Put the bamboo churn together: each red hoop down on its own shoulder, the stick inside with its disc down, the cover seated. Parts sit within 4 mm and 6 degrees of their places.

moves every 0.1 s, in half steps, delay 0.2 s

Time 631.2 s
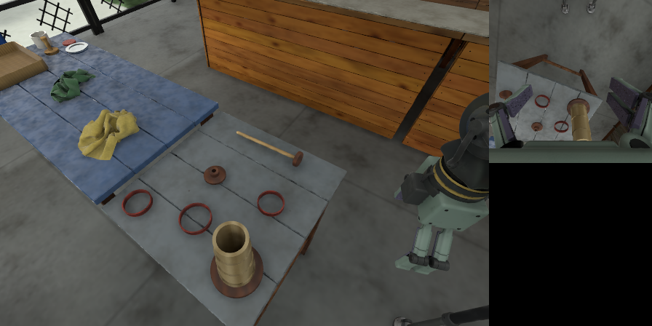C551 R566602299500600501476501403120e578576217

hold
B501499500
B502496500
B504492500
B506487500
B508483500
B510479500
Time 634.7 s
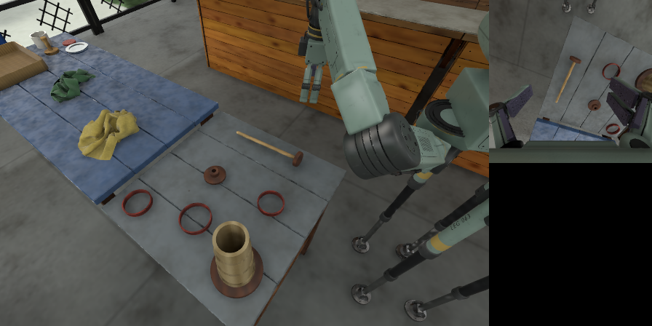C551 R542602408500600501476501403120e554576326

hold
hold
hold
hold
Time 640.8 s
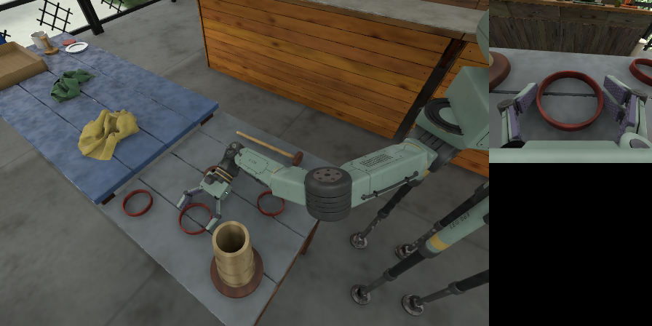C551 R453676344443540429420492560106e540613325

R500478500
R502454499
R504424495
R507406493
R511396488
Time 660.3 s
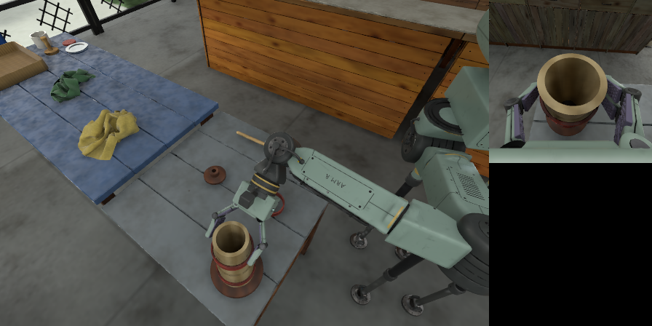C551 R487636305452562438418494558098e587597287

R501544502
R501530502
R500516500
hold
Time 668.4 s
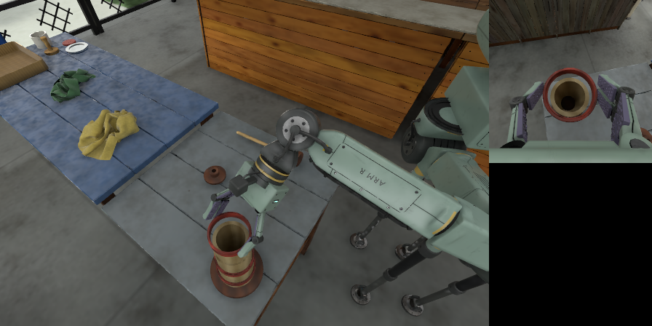C551 R487614304446574460436495577090e595592285

R500522500
R500520500
R500522500
R500526500
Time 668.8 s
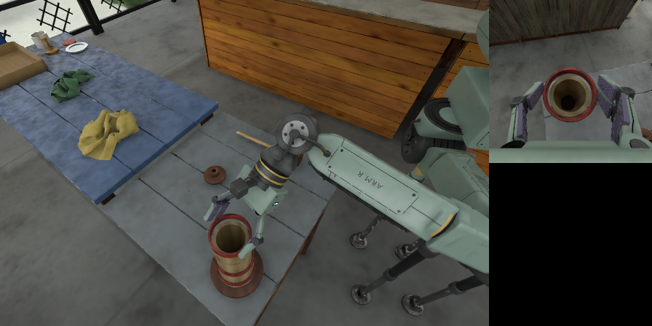C551 R487618305446574460436495577090e595594285

R500538500
R500548500
R500546500
R500530500
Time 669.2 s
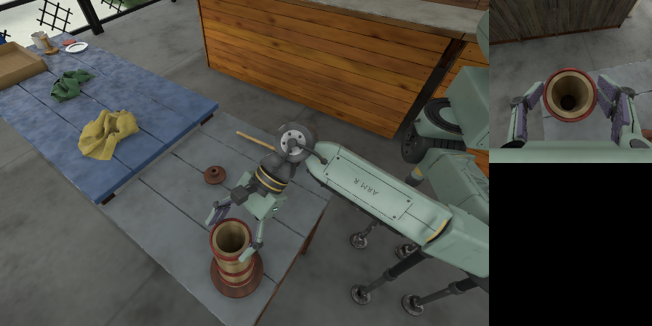C551 R487623305446574460436495577090e596596284

R500516500
hold
hold
R500502500502500499517
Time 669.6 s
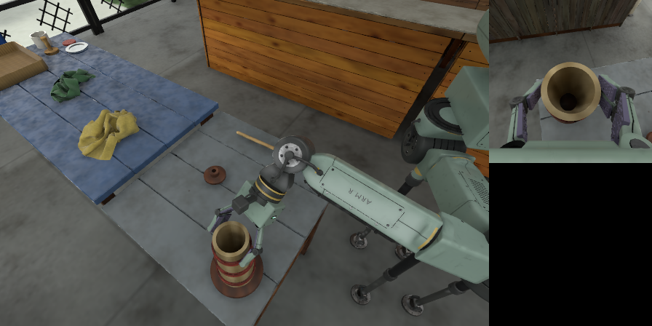C551 R487630305446574460436495577090e596599283

hold
hold
hold
hold
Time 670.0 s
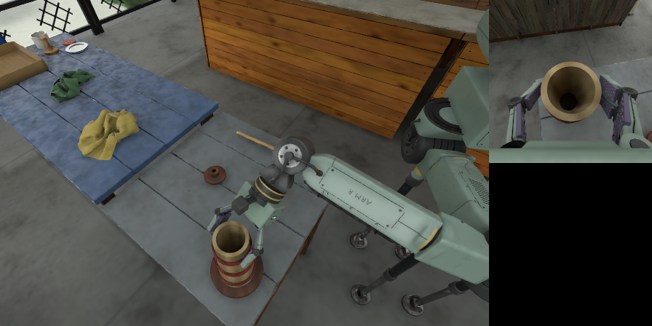C551 R487630305446574460436495577097e596600283

hold
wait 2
R517496515
R536490536499500498500
R547488563496504493500
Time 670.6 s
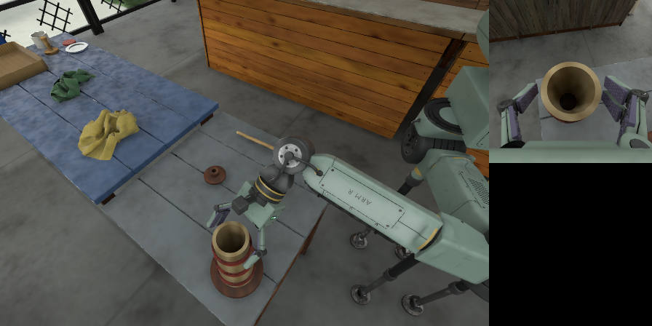C551 R487630305446574460436495577107e596600283

R547494584496510486500
R533506603494516477500
R516516610493522471500
R502524611493526468500
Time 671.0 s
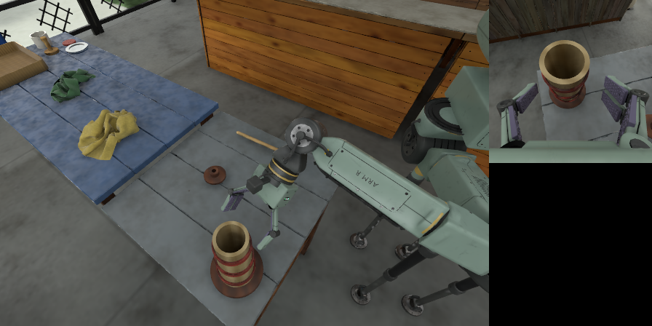C551 R497629319449577461440501580107e593594285

R498528609495526467500
R497526610497528466500
R495526612497528466500
R495526612498530468500
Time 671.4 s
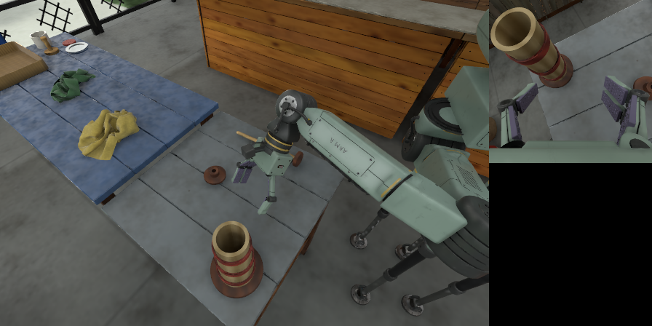C551 R498633339459584464455515588107e581590292

R496526609499530469500
R496526609499530469500
R496526609500530471500
R497528610503532472500
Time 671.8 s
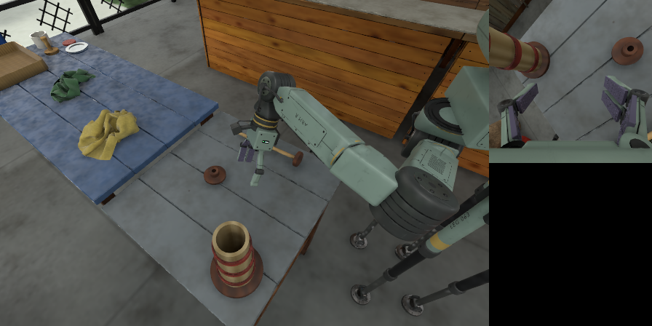C551 R497639366475592470483526595107e558589310

R497528610504532471500
R496526609506532472500e436534584
R496526609507532474500
R495526612508532473500e455518590
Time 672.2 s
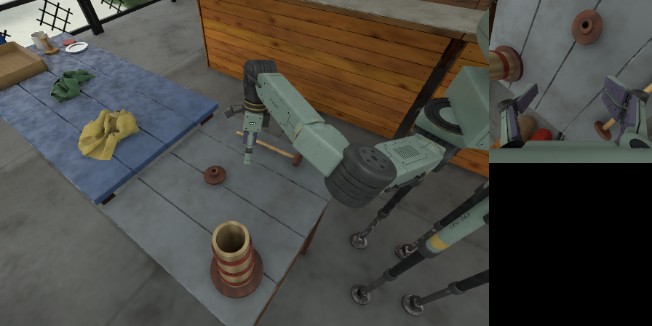C551 R496645389489596475511526596107e544594328

R495526612508532473500e464506594
R496524609511532476500e467516594
R496528609512534475500e470530595
R496538602512530478500e478522594
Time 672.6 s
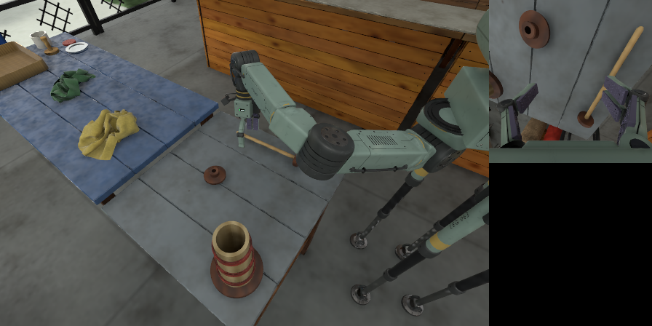C551 R496651413504598481538516591107e535597348

R496544592511526481500e486524584
R498546562509518489500e489526555
R498546530506510494500
R497528507
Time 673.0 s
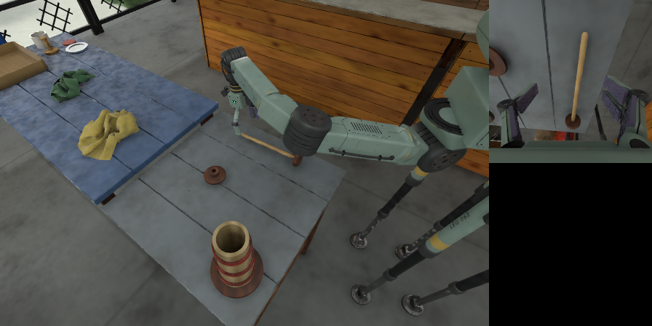C551 R495659434517598486558502581107e532603366

R498510501501500502500
R499500498
hold
hold
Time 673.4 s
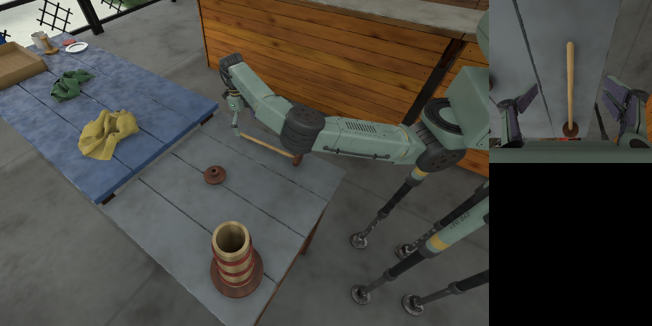C551 R495664436518598487560500580107e531605367

hold
R500516500500500500460
R500534500500500500460
R499542498500500500460
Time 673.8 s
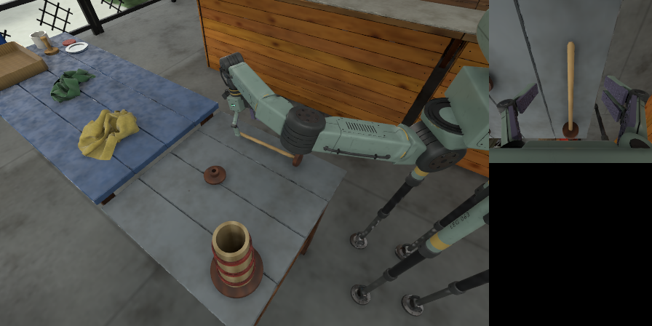C551 R495664436517598487560500580107e531605367

R499540498500500500460
R498534501500500500460
R500528500500500500460
R500516500500500500462
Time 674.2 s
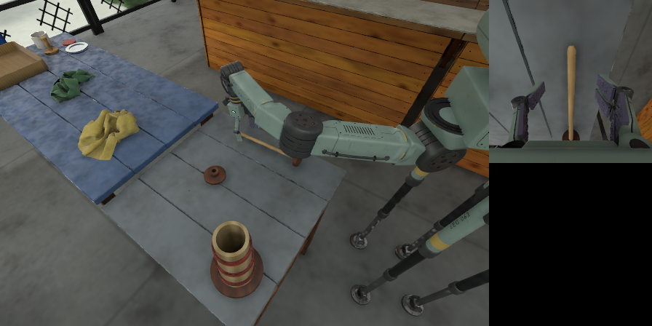C551 R495673436517598487560500580078e530610366

hold
hold
hold
R500500500501500502465
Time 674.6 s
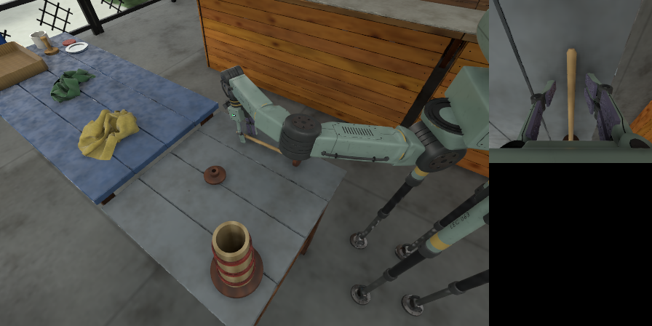C551 R495675436517598487560500580042e530611366

hold
R500498500500500500500
hold
hold
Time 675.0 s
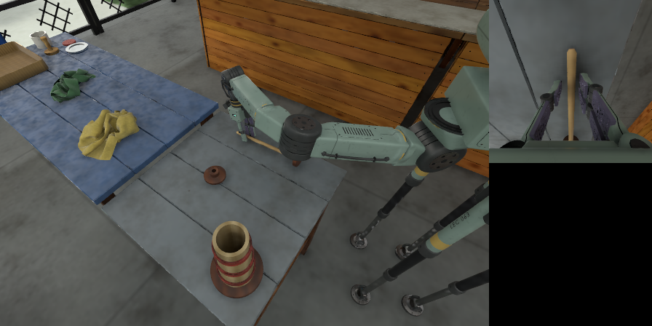C551 R495675436517598487560500580022e530611366

hold
hold
hold
hold
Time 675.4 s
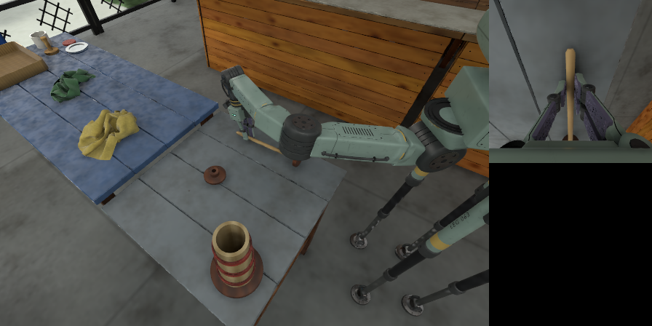C551 R495675436517598487560500580013e530611366

hold
R499478496501498502500
R499452488502496503500
R501426468507490510500
R499416448510484515500
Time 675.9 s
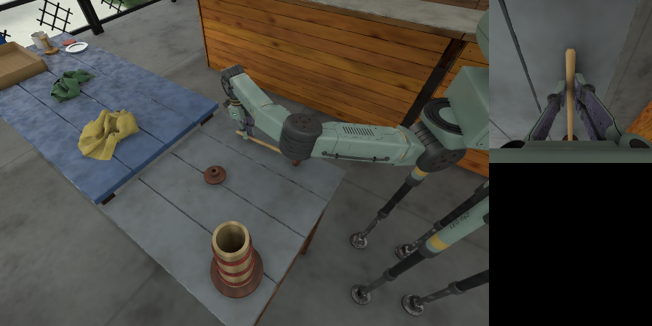C551 R495672435516598488559500581013e530610365

R498414432513480520500
R496416426514478522500
R497418423513476523500
R498418422511476524500
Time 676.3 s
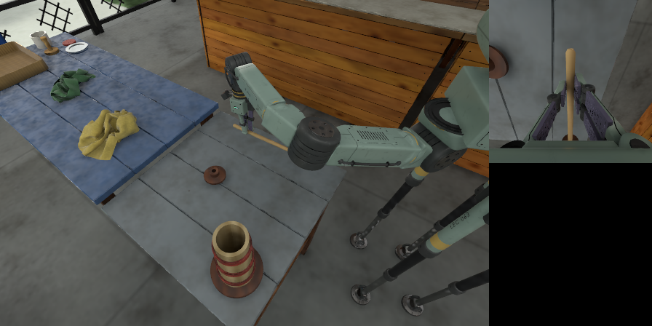C551 R494652422502600499547500588013e536597344

R498420422509478525500e555464413
R497418423508478526500e550490416
R495420424507476524500e548494427
R494420422507476524500
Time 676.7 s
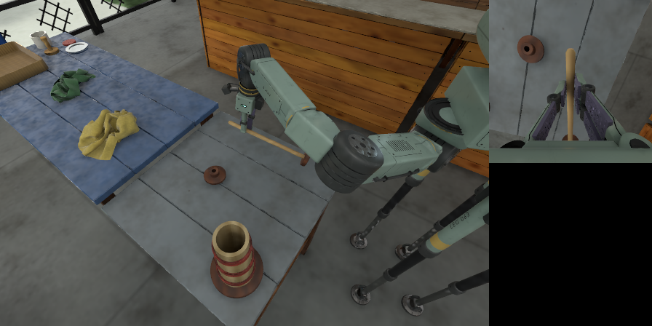C551 R494635405482598506532500595013e548590324

R495418421506476527500e554488440
R498416422504476528500e547500447
R497418423502476528500e548494453
R495418421501476526500
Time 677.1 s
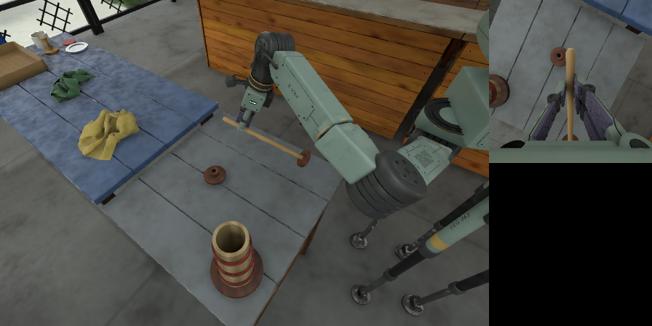C551 R493617389461592506514499599013e559588310

R497420423501476526500
R497418420500476529500
R498418422497476528500
R497418423496478527500e548482478
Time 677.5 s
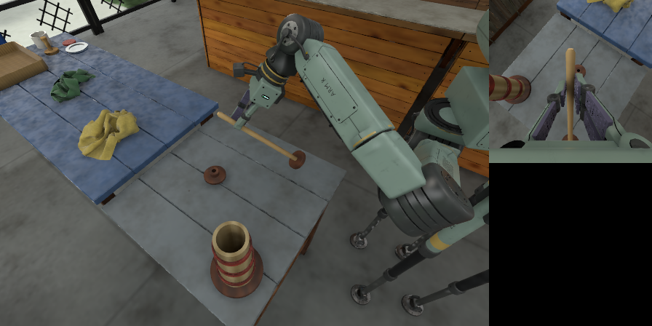C551 R492600372443582499497499600013e571584302

R497416423494476528500e528502481
R497418420494476528500e525504483
R497418420493476529500e529496486
R498416422491476530500e517502489
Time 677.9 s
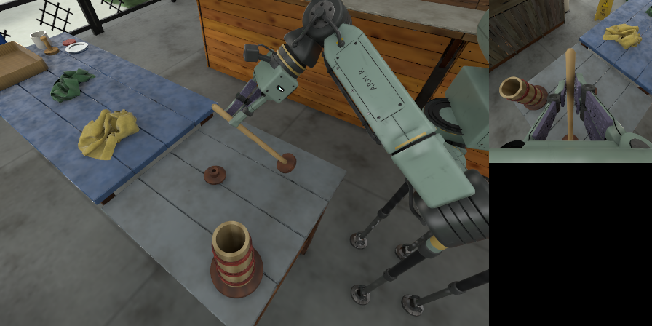C551 R491584358430570488482500598013e577582298

R498418417491474530500e518502491
R496426411488472529500e525496491
R499436405485470532500e519510485
R500452399482470534500e522522478
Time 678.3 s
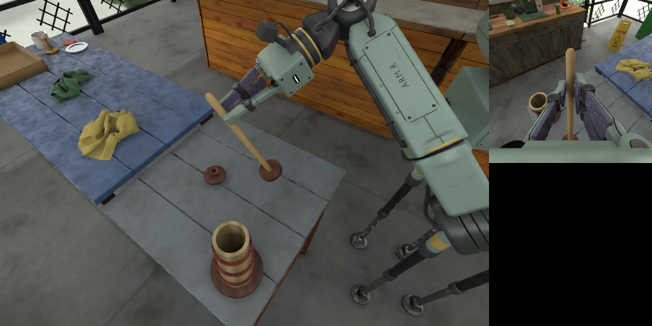C551 R490565337420551468462500593013e584582295

R499474390480468535500e534526472
R499490390479468533500
R499500416481474525500
R498506443487482516500
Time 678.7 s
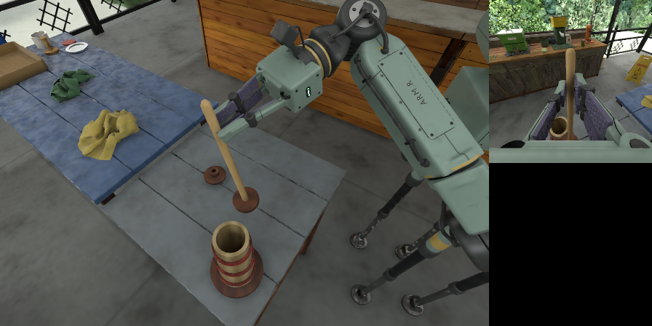C551 R490558315421525444443500582013e590587289

R499506474494490509500
R501504490
hold
hold
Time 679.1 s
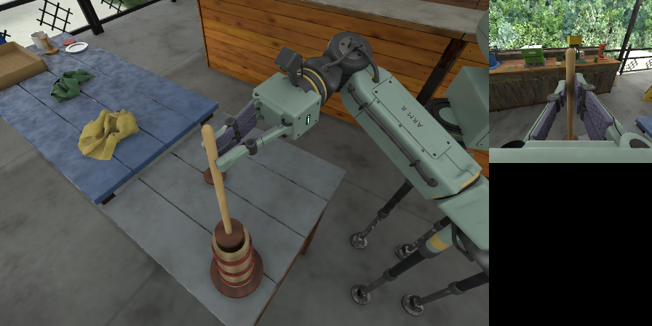C551 R490559307424514436436500577013e593589288

R501508502
R503516501
R503520501
R500520500
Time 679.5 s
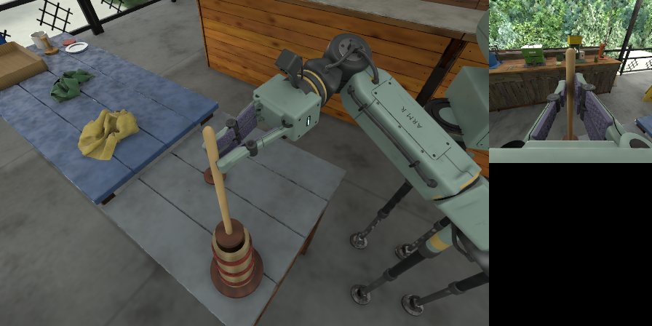C551 R490561307424515436436500577013e593589287

R500520500
R500520500
R500524500
R500530500
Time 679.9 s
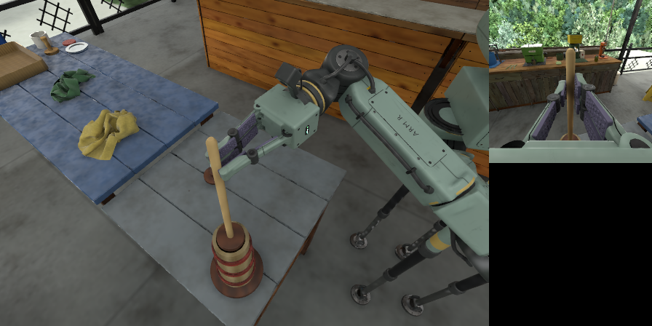C551 R490565307424515436436500577013e594592286

R500548500
R500566500
R500584500
R500596500e513534487
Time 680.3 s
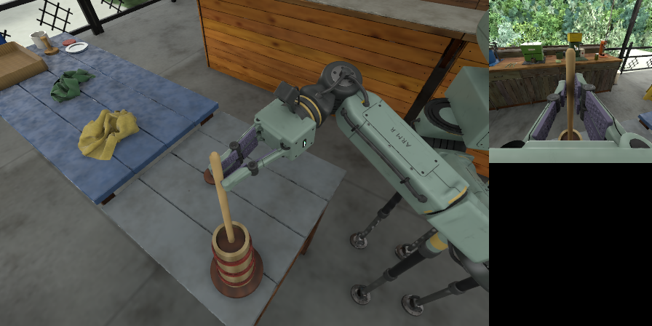C551 R490575308424514436436500577013e594597284

R500602500e524514489
R500602500e521512491
R500594500e509526492
R500590500e504528492
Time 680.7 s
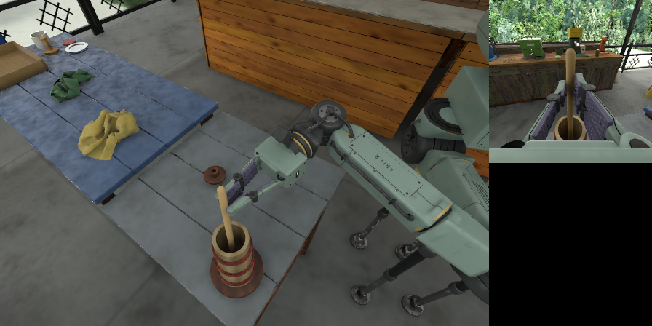C551 R490593307424514436436500576013e597601282

R500578500e506502498
R502562499e507492500
R502544499e502502499
R500530500e499508498
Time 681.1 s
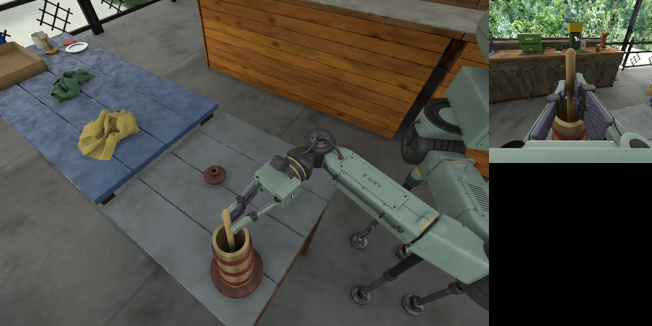C551 R490611308424514436436500577013e599605281

R499514503
hold
hold
hold
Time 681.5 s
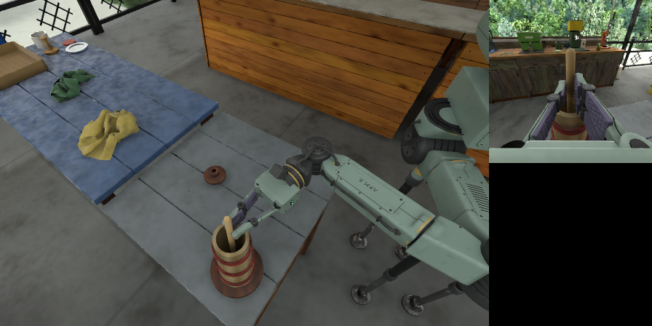C551 R491616308424514436436500576013e599605281

R500504500500500500517
hold
hold
hold
hold
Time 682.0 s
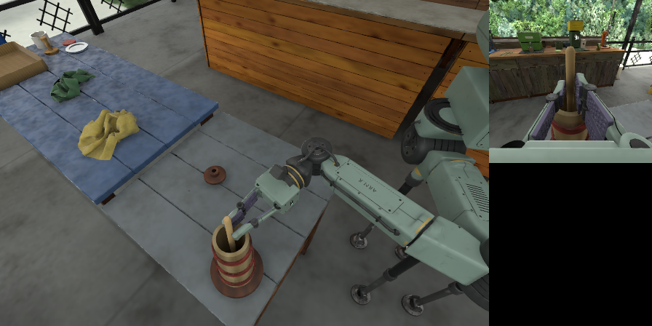C551 R491616308424514436436500576020e599605281

hold
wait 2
R516500513499500498524e505476504
R532502534501502497500e507458507
R538508561504502492500e486462512
